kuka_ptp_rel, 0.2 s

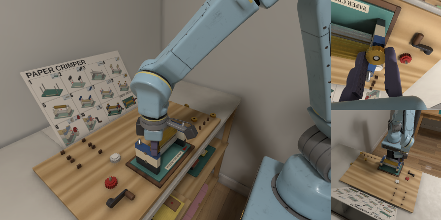R joints -36 22 -8 118 -7 46 -19, 432 209 935, 0 0 -100, -52 85 0, 25. Torso joints 478. Camera 207 479 1277, 50 -69 -52, -81 -59 2

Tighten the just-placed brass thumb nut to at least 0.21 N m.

PTP_REL {A1 -4.58, A2 1.05, A3 -6.10, A4 -0.86, A5 3.56, A6 0.68, A7 21.34}
GRIP(0.0)
